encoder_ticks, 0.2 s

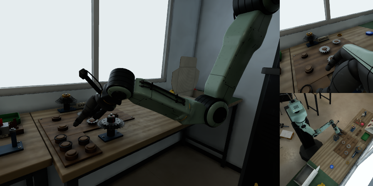R joints -90 13 100 -49 -91 117, 255 558 93, 25 60 -76, 92 -40 -2, 35, tips 19 19 149, 20 93 150, 8 53 90, -14 49 80. Torso joints 642. Base. Camera -327 555 331, 91 -35 -23, -34 -94 6
1023,2192,3188,1495,1012,3382,35,19,19,149,20,93,150,8,53,90,-14,49,80,642,0,0,2048

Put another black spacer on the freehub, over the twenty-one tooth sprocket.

1015,2217,3107,1480,1053,3435,37,19,18,149,20,93,150,7,53,90,-13,49,80,642,0,0,2048
